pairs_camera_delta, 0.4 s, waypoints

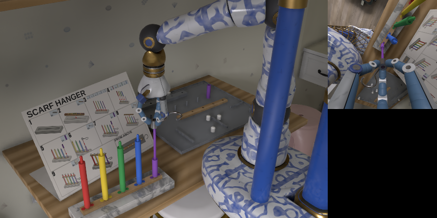R -27 31 1115, 0 86 50, -63 -39 67, 14, tips 0 -14 147, 14 8 146, -12 8 146. Base. Camera 834, 0 -87 -49

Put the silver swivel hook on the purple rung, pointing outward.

position x=+1 y=+7 z=+4 rotation rx=+0.1 ry=-0.6 rz=-0.3 grip=-14 thumb thumb_x=+0 thumb_y=+9 thumb_z=-4 index index_x=-12 index_y=-9 index_z=-7 middle middle_x=+10 middle_y=-5 middle_z=-6 | base forward=+0 left=+0 turn_left=+0.0
